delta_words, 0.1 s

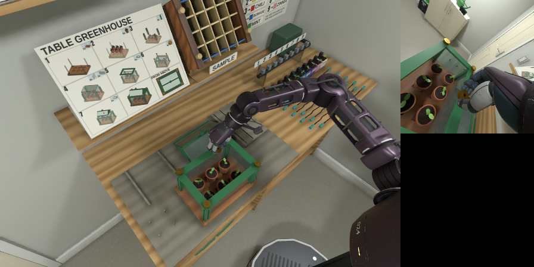R 75 720 478, -7 100 7, -83 -2 -56, 16, tips 13 23 104, 20 52 105, 4 51 105, -9 36 47, -18 35 43. Base. Camera 926, 1 80 60, 100 -2 0

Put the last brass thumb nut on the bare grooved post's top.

R right 14 down 1 away 23 tipaway 1 ccw 11 tipleft 1 close 15t500514496i499495498m500491496r500499500l500500500 B500500500
